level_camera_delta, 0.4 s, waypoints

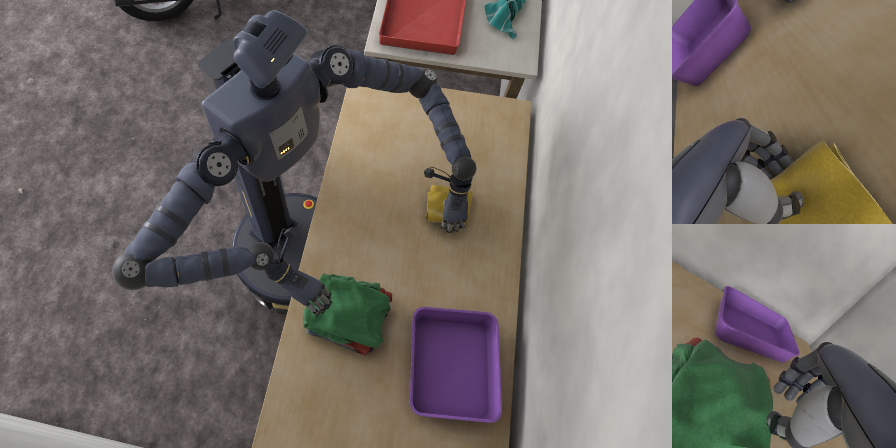R -78 1410 478, 27 95 -15, 83 -31 -46, 20, tips 15 29 124, 21 65 126, 4 65 125, -13 65 121, -27 66 109. L 329 1580 811, 3 98 18, 17 -18 97, 27, tips 15 -25 124, 21 -67 125, 4 -66 125, -13 -65 122, -28 -67 109. Base. Camera 2382, -2 89 45, 100 2 0

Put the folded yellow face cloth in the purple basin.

R500500500500500500499t500499500i500500500m500500500r500500500l500500500 L501502506500500500477t500492500i500506500m500507500r500508500l501509500 B500500500
